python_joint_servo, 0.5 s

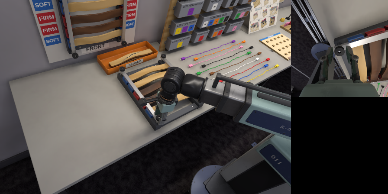R joints 56 84 40 40 0 -84 -39, 354 -443 844, 0 0 -100, -29 -96 0, 39. Torso joints 638. Base. Camera 726 -148 1517, -43 -47 -77, -84 53 14
arm.servo_j([0.972, 1.465, 0.040, 0.040, 0.005, -1.464, -0.682])
arm.gripper.move(0.039)
torso.move(0.638)
base.move(0.000, 0.000, 0.000)

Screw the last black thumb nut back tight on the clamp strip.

arm.servo_j([0.971, 1.465, 0.040, 0.040, 0.002, -1.465, -1.993])
